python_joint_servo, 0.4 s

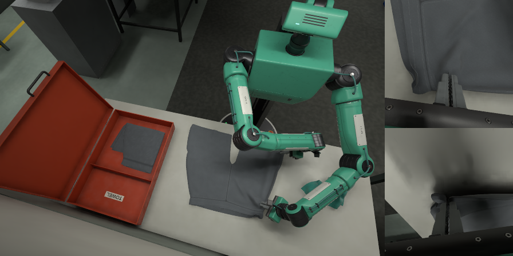R joints 83 -16 -110 93 -91 95 21, 340 133 855, 1 -40 -92, 100 1 1, 4. L joints 62 23 -70 71 89 -79 -69, 653 59 842, -17 -44 -88, -94 35 1, 4. Torso joints 655. Base. Camera 834 -229 1944, -42 -15 -89, -26 97 -4
right.servo_j([1.443, -0.282, -1.917, 1.623, -1.583, 1.657, 0.360])
right.gripper.move(0.004)
left.servo_j([1.081, 0.405, -1.220, 1.241, 1.559, -1.376, -1.211])
left.gripper.move(0.004)
torso.move(0.655)
base.move(0.000, 0.000, 0.000)

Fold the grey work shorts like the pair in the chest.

right.servo_j([1.487, -0.173, -1.854, 1.782, -1.601, 1.606, 0.397])
right.gripper.move(0.000)
left.servo_j([1.137, 0.385, -1.263, 1.299, 1.472, -1.404, -1.074])
left.gripper.move(0.000)
